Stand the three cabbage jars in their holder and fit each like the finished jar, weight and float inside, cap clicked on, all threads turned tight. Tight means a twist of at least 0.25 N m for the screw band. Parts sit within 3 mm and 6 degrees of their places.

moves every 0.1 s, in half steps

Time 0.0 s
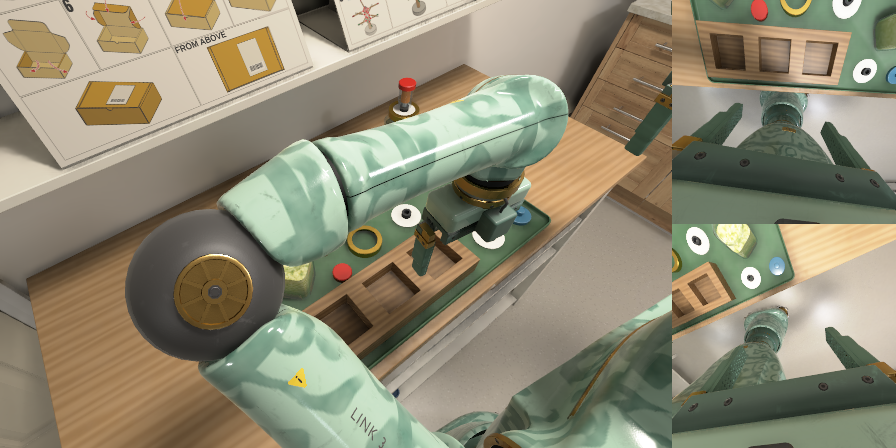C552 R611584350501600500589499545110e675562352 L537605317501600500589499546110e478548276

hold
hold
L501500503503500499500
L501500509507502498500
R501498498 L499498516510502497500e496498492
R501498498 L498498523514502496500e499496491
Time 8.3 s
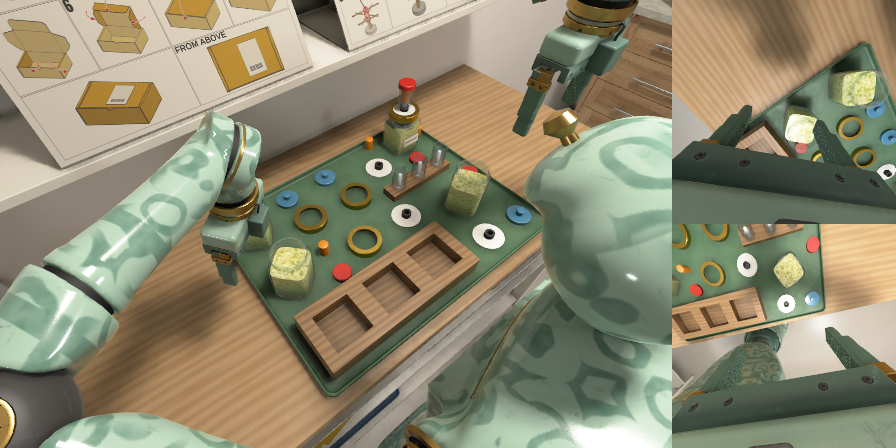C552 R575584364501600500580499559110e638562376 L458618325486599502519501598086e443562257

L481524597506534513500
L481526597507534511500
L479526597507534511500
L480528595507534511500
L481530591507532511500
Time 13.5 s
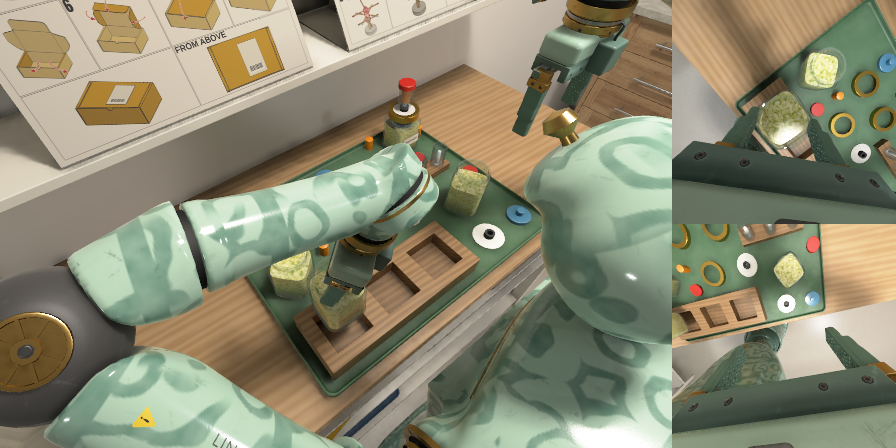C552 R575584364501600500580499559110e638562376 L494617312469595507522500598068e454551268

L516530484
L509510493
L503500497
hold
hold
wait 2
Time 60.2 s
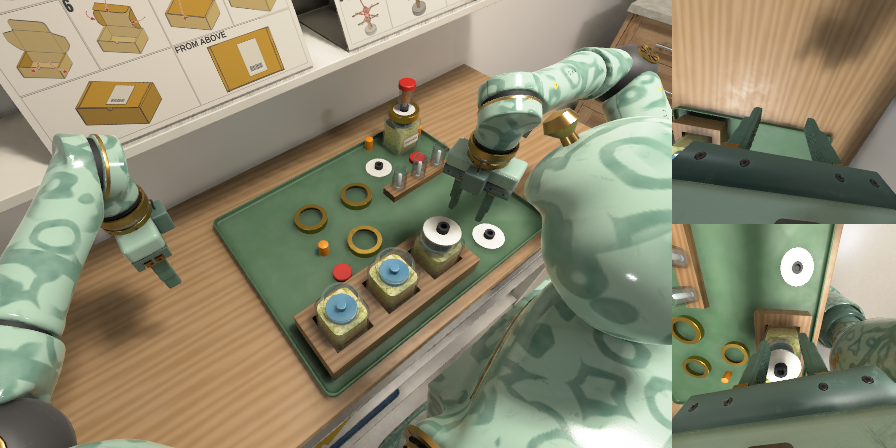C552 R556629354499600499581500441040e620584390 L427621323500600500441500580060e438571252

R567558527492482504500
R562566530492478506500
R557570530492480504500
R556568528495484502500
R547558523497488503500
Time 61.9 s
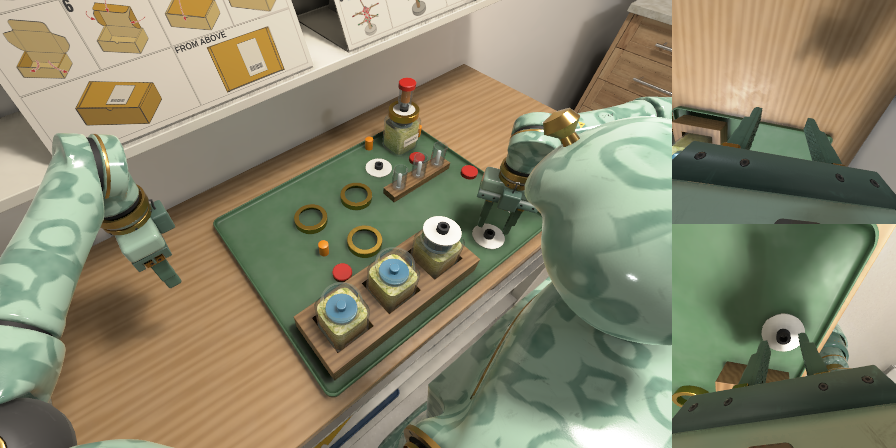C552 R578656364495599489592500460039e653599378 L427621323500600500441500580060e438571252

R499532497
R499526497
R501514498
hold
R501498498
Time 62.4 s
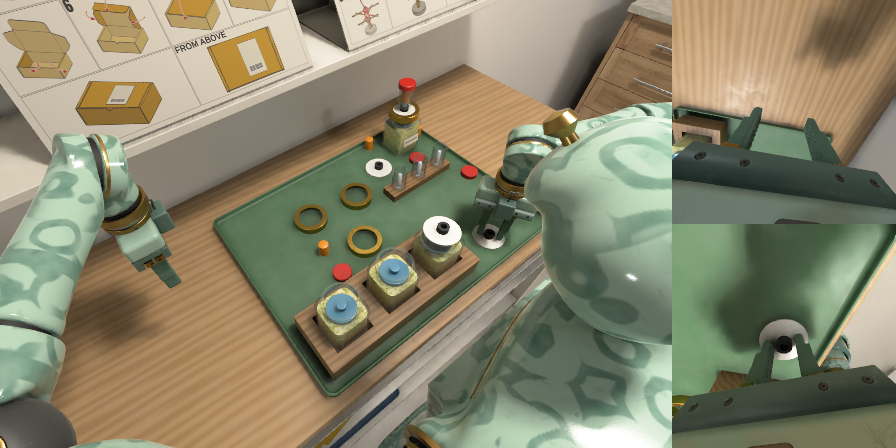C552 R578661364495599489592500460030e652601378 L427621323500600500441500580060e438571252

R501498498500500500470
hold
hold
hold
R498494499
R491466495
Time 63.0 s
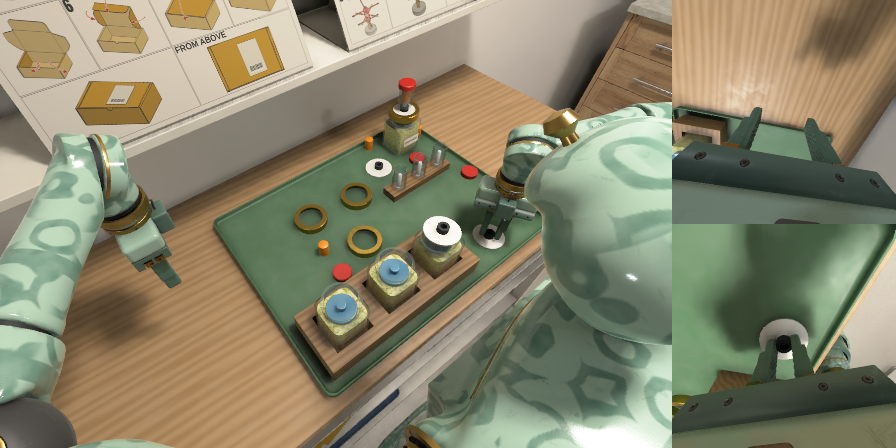C552 R578660363495599489592500460020e652601378 L427621323500600500441500580060e438571252

R481436489
R472418482
R465410479
R462408476
R458410475
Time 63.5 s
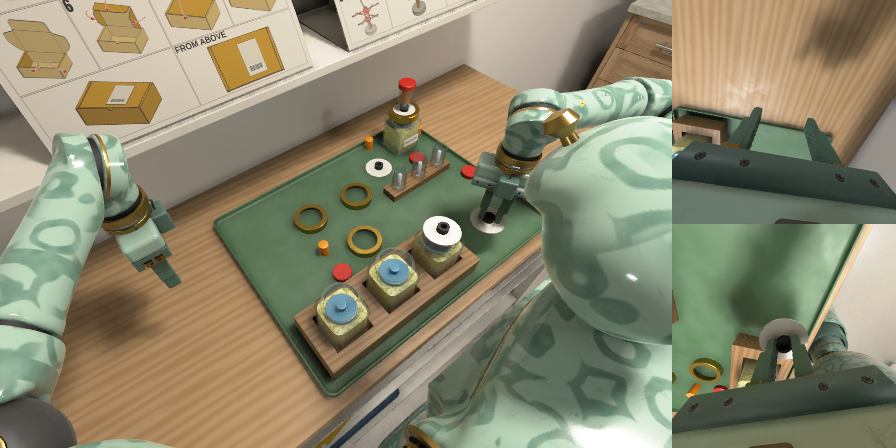C552 R570639359495599489592500460020e642593384 L427621323500600500441500580060e438571252

R457412472
R454414469
R447420465e419448514
R438428459e410448509
R429450454
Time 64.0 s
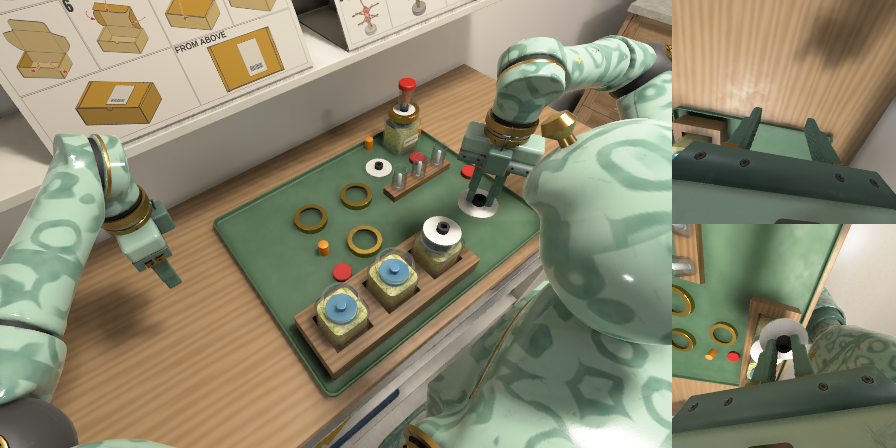C552 R556617351496599490591500460020e620581389 L427621323500600500441500580060e438571252

R422472450
R420502449
R418526450
R417538452
R420536455
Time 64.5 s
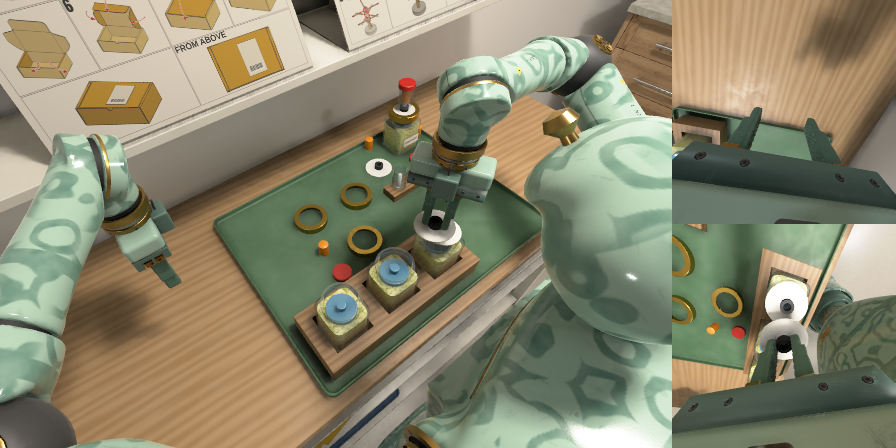C552 R534618338496599490592499460020e592578388 L426621323500600500441500580060e438571252

R429528461
R443518468
R468510483
R487504494
hold
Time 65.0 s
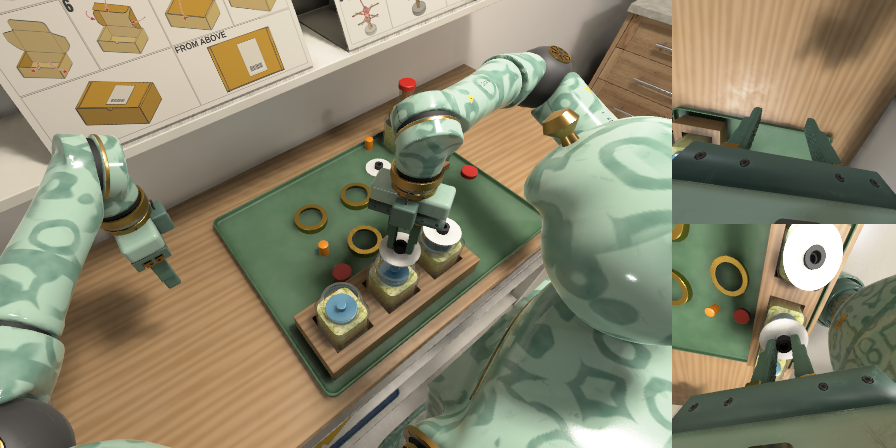C552 R522623331495599489592500460020e578579384 L426621322500600500441500580060e438571252

hold
hold
hold
hold
R495504490
R491510484
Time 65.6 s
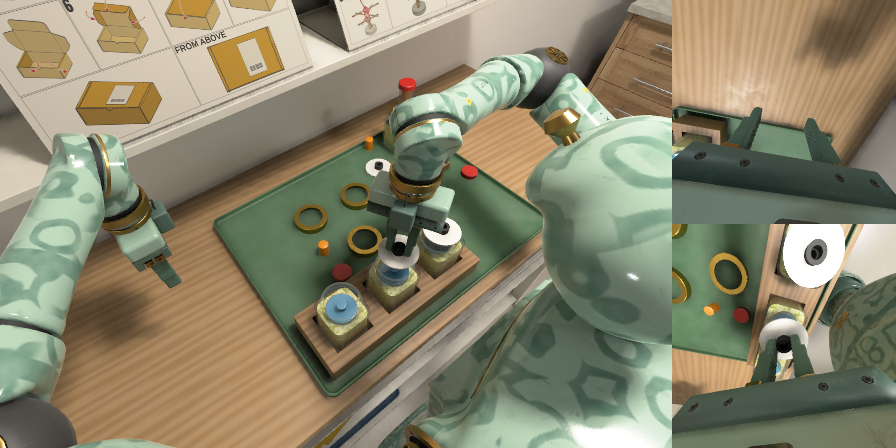C552 R521623330495599489592500460020e578580383 L427621323500600500441500580060e438571252

R494518487
R498524495
R500528500
R502526501
R502516501
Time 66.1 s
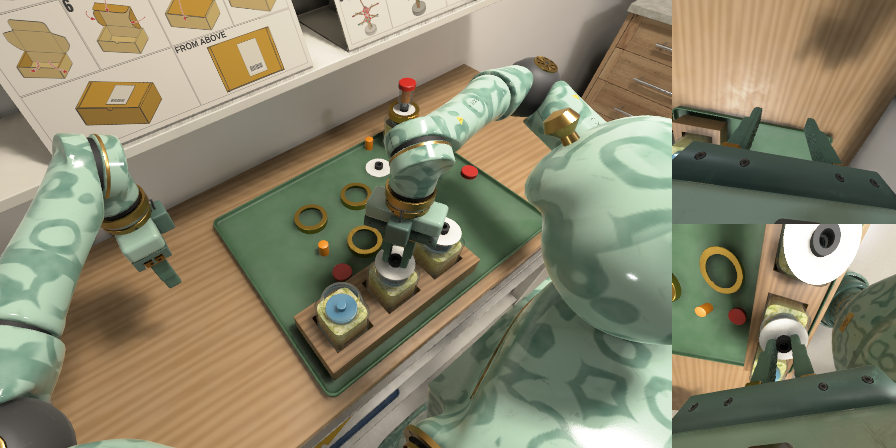C552 R520630329495599489592500460020e576584383 L427621323500600500441500580060e438571252

R500504500
hold
hold
R500502500500500500514
hold
hold
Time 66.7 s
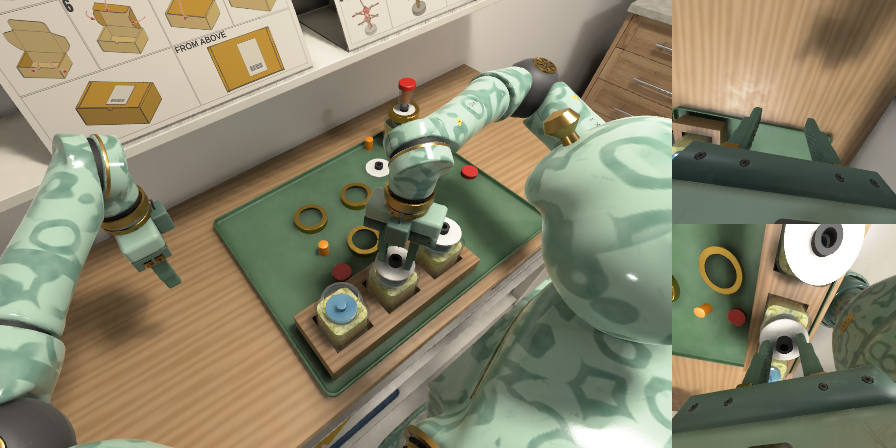C552 R520630329495599489592500460034e576584384 L426621323500600500441500580060e438571252

R501498498
R505494510502496501500
R515486531503492499500
R518492559507486498506
R515508586512478496500
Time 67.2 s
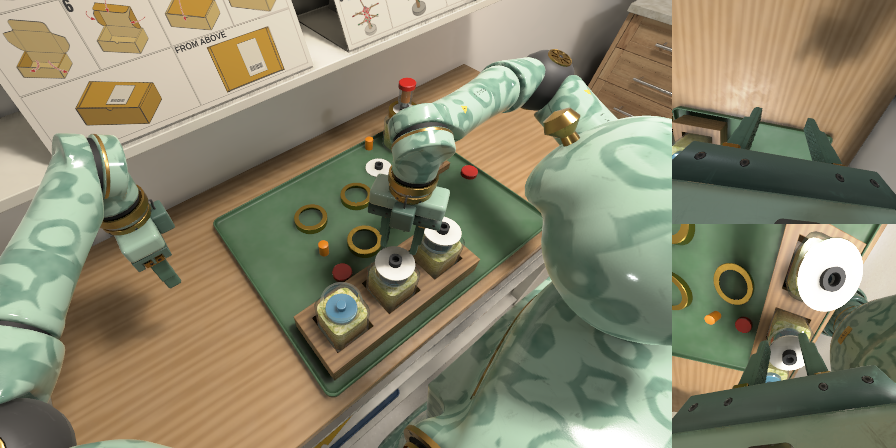C552 R523629338497600493595501467040e581582385 L427621323500600500441500580060e438571252

R508516604516472495500
R500518610518470496500
R495514613520468498500
R493512612520468498500
R491510611520468498500
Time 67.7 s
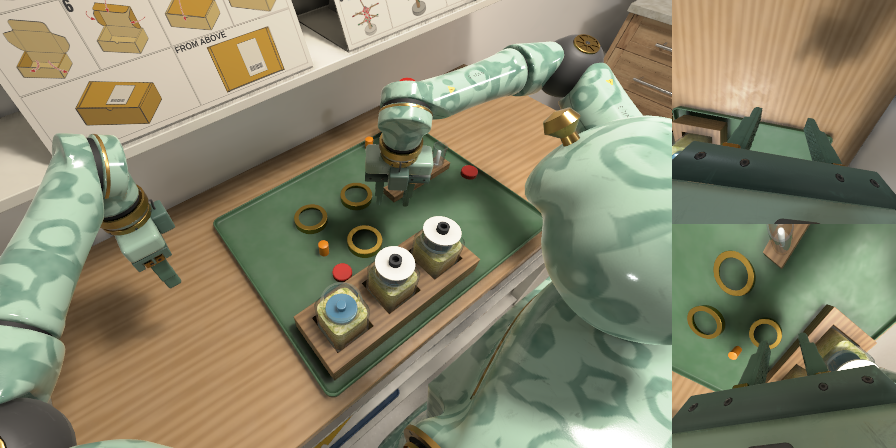C552 R522634369500600508600500496040e590577387 L427621323500600500441500580060e438571252

R491506613521468501500
R491504611520468503500
R492502614520468503500
R494508610518470504500
R495520606518472504500
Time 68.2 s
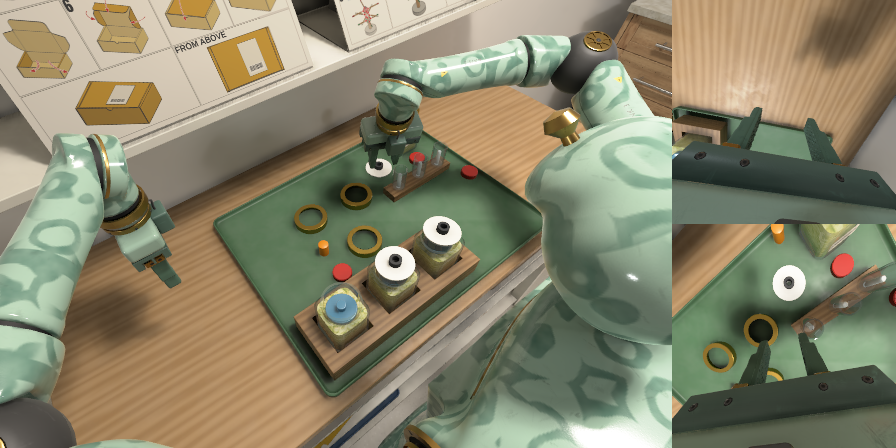C552 R521636396495597522597500523040e596576388 L427621323500600500441500580060e438571252

R499540601515478505500
R503560588511484504500
R506570568508490503500
R507568547504494501500
R505550527
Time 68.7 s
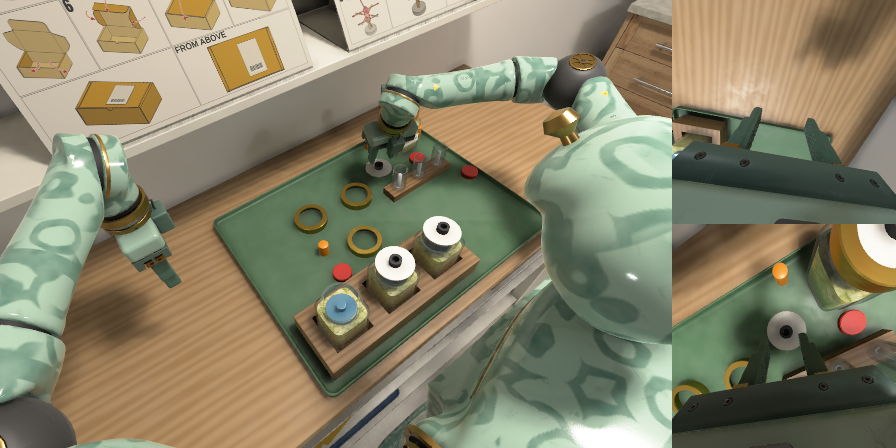C552 R522653418489595529593500537040e598586390 L427621323500600500441500580060e438571252

R502524511
R499506502
hold
hold
hold
R499514504
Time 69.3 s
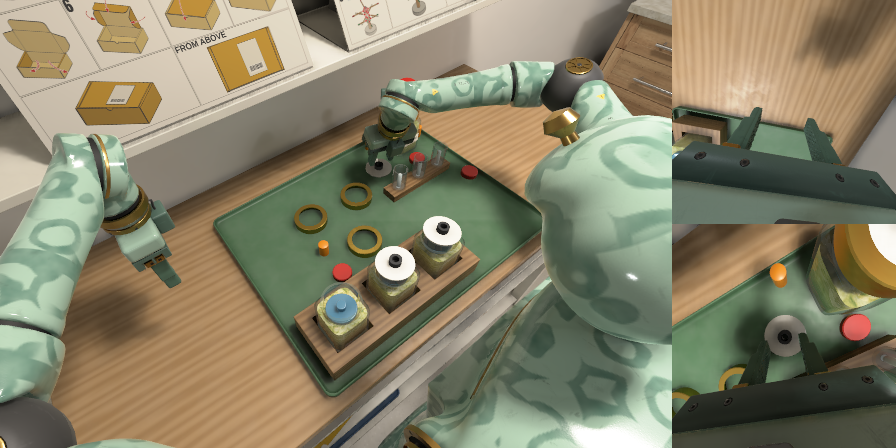C552 R522655419489595529593500537040e598588391 L427621323500600500441500580060e438571252

R497528509500500500490
R499528510
R499518508
R499508502
hold
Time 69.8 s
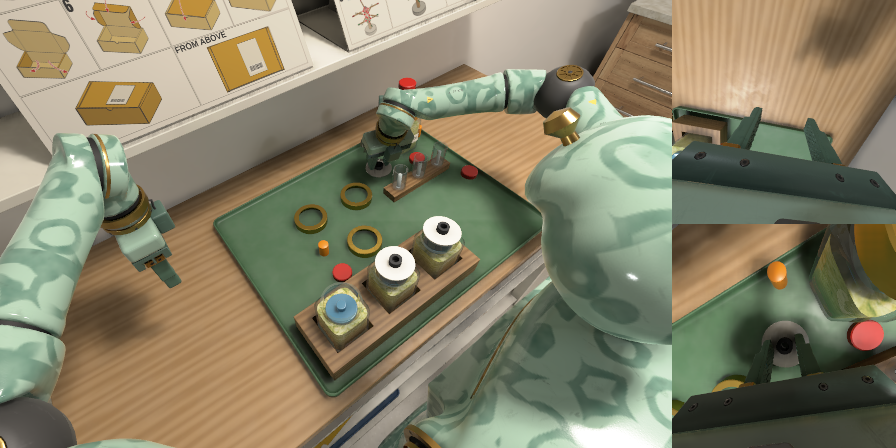C552 R521660421489595529593500537030e597592391 L427621323500600500441500580060e438571252

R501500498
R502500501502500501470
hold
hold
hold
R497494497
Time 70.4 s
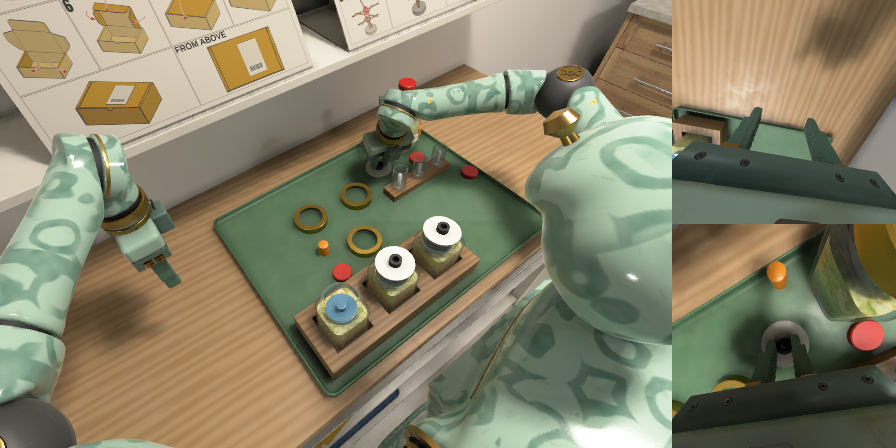C552 R521660421489595530593500537020e597592391 L427621323500600500441500580060e438571252

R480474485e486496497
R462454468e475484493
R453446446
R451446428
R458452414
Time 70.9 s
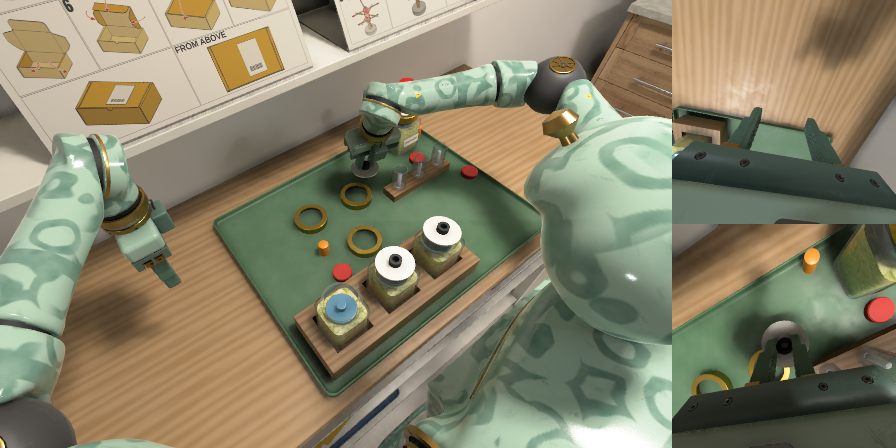C552 R512650410489595530593500537022e589586389 L426621323500600500441500580060e438571252

R468458404
R476462403
R482464399
R485466397
R486466400498500499500
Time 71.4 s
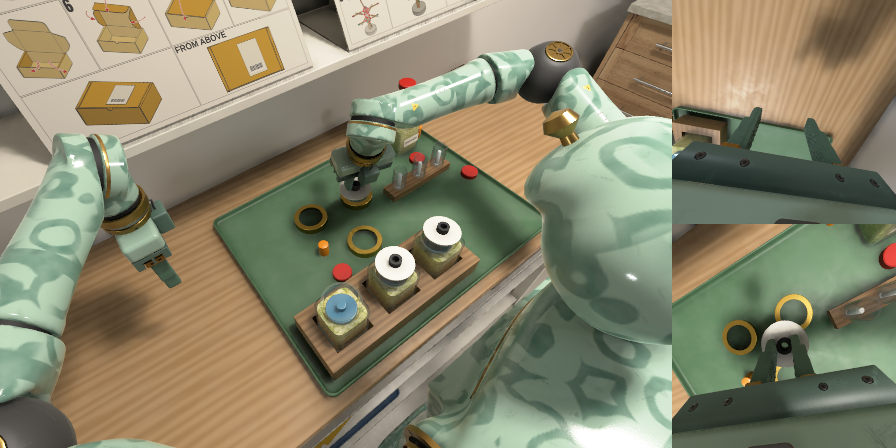C552 R505639384488595530593500536020e581578384 L427621323500600500441500580060e438571252

R488466401
R487464398
R488464399
R488462399
R488466399
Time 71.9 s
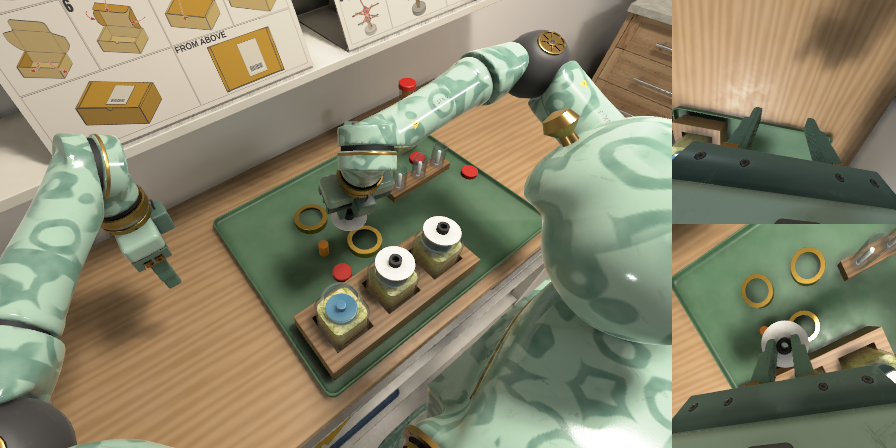C552 R500629354488595530593500536020e570569376 L427621323500600500441500580060e438571252

R491472397e451484458
R492478396
R492484396
R492490394
R495496397
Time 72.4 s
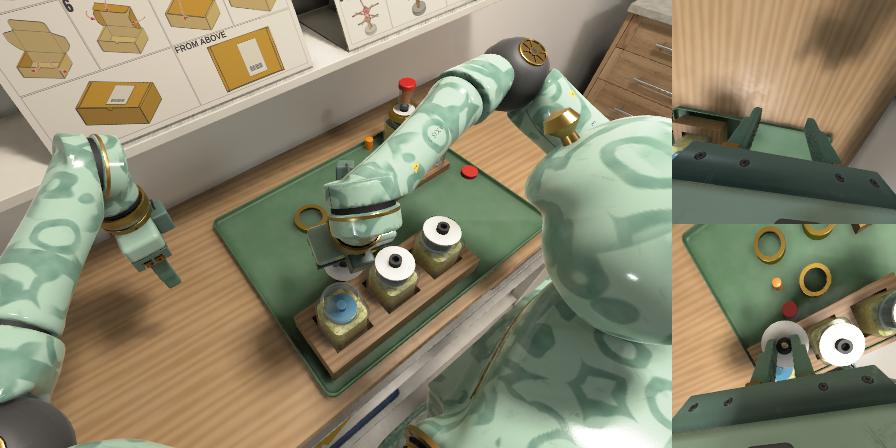C552 R498624325489595530593500536020e556565362 L426621323500600500441500580060e438571252

R497500412
R498502432
R500500458
R500500483
R499500496
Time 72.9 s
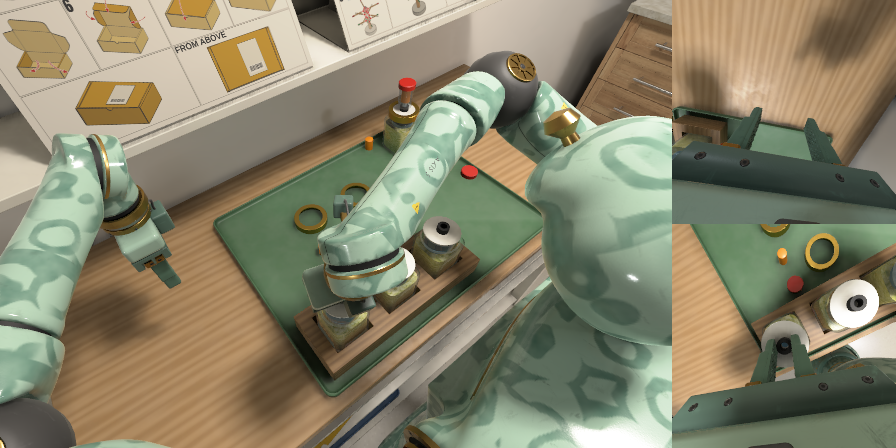C552 R497624312488595530593500536020e549564352 L427621322500600500441500580060e438571252

hold
hold
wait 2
R499508504
R497518508
R498524506
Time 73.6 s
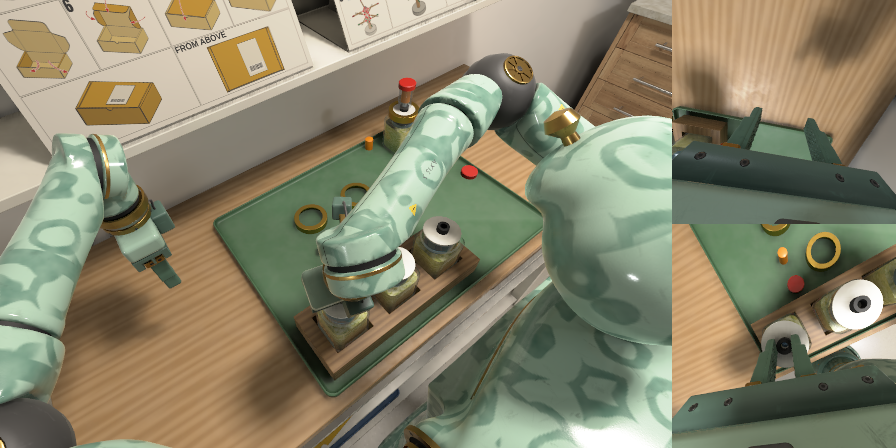C552 R497626313488595530593500536020e548566353 L427621322500600500441500580060e438571252

R499522502e494520506
R500512500
hold
hold
R503502499500500500513
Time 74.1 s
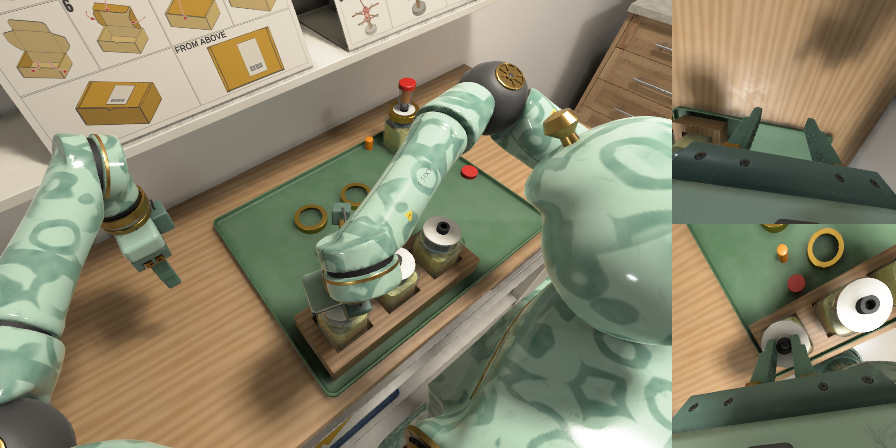C552 R496629313488595529593500536020e548568353 L427621322500600500441500580060e438571252

hold
hold
R500498500
R497494509
R488488530
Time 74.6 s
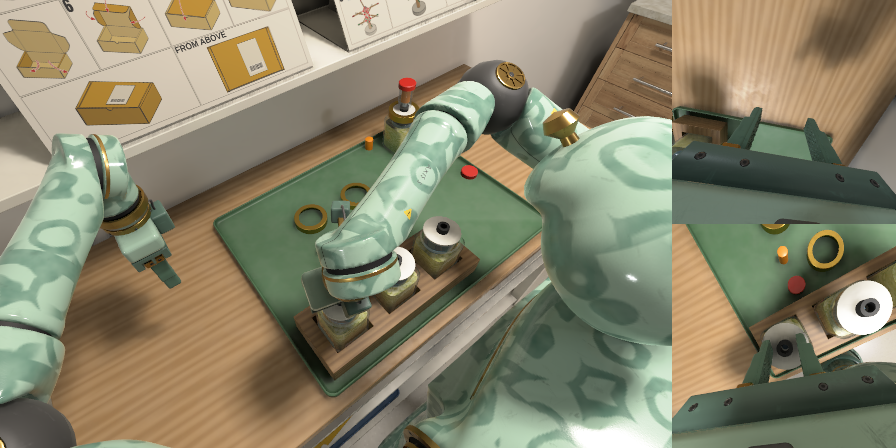C552 R496629315488595529593500536033e548568354 L426621322500600500441500580060e438571252

R481494555498500499540
R476510581496500499540
R476522595494500498540
R474528599494500498531
R474532599496500499500e522536541
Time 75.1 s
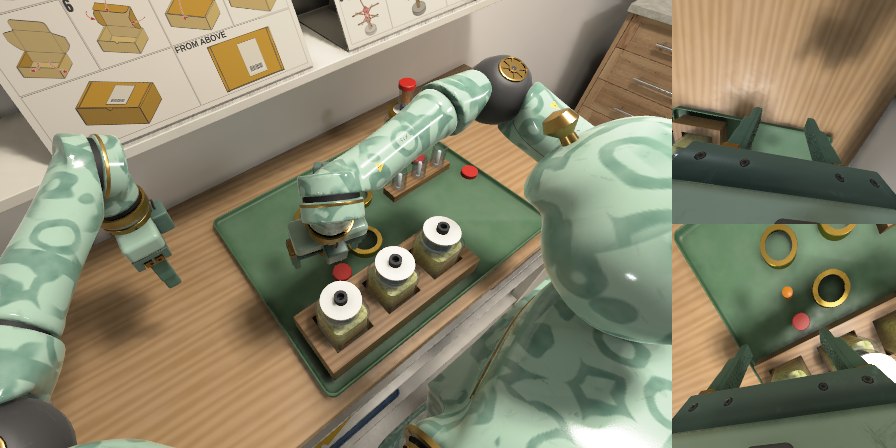C552 R489634338490596525593500536094e554572364 L427621323500600500441500580060e438571252

R476534595498500499500
R476538595496500499500
R474542593
R476548589497500501500
R476552587497500501500
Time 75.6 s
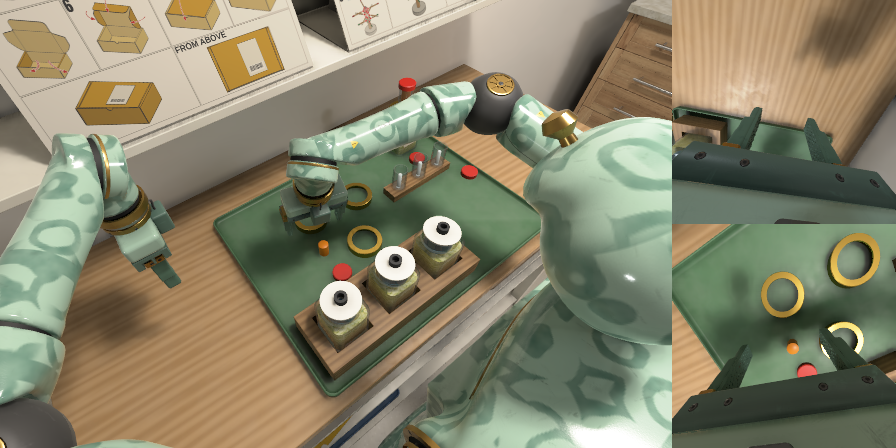C552 R483646364491597522593500536094e557582371 L427621322500600500441500580060e438571252

R479550579498500499500
R483544566498500499500
R489530543
R495516520
hold
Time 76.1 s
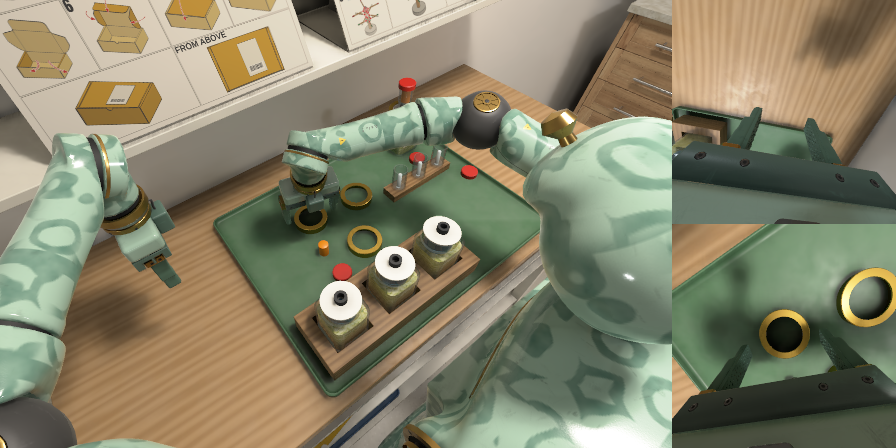C552 R480655377492598520593500537094e555590371 L427621323500600500441500580060e438571252

hold
hold
hold
R500516506
R498534512500500500490
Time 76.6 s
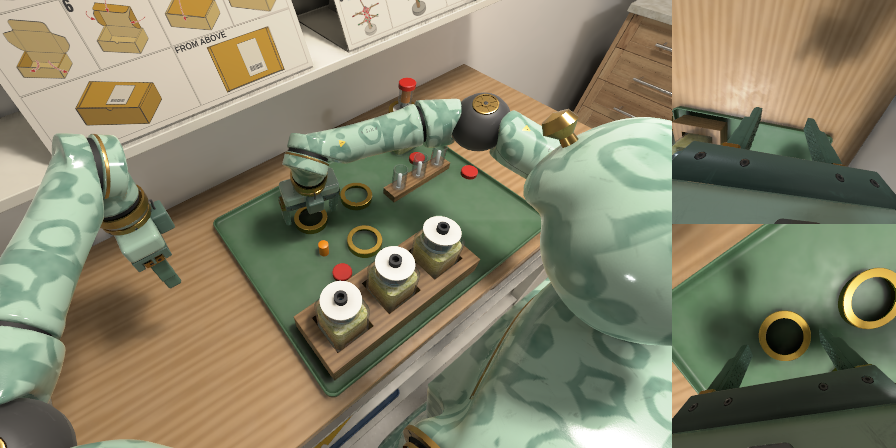C552 R479657378492598521593500537093e555591371 L427621322500600500441500580060e438571252

R499536510
R497526508
R499512502
hold
hold
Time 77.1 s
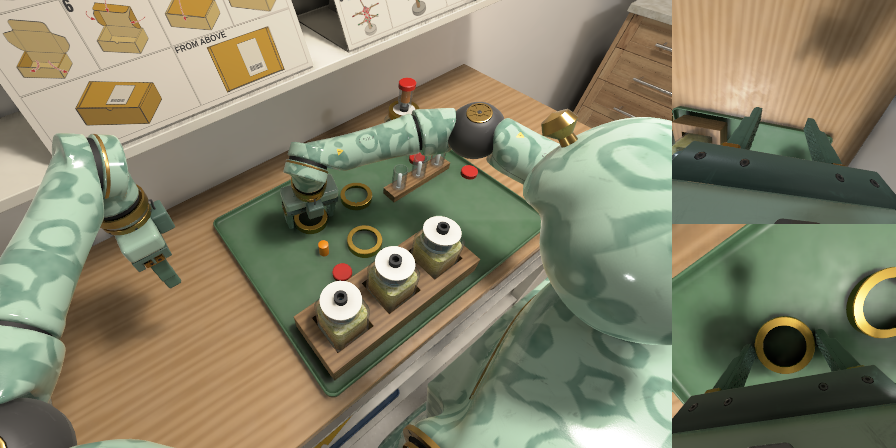C552 R479662379492598521593500537084e554595371 L427621323500600500441500580060e438571252

R502500501500500500460
R502500501500500500460
R503500499500500500490
R501500498500500500490
R503494497500500500490
R512472483
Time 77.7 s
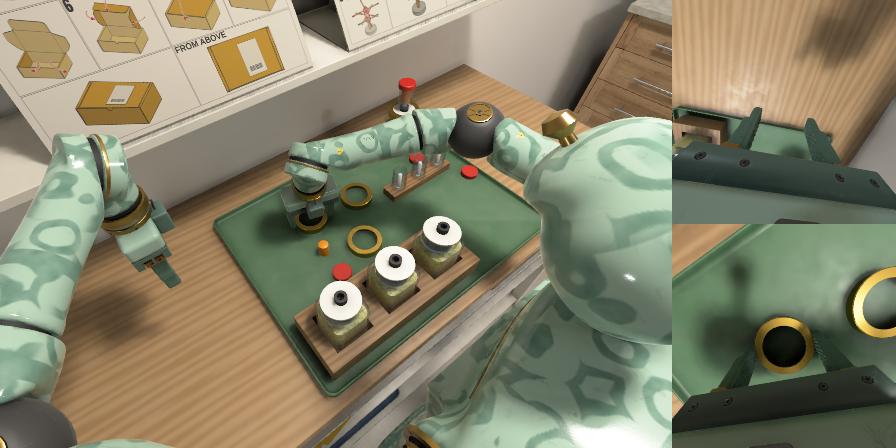C552 R479662379492598521593500537076e555594371 L427621323500600500441500580060e438571252

R522446467
R530432449e525456513
R536428438
R537428430
R536432428
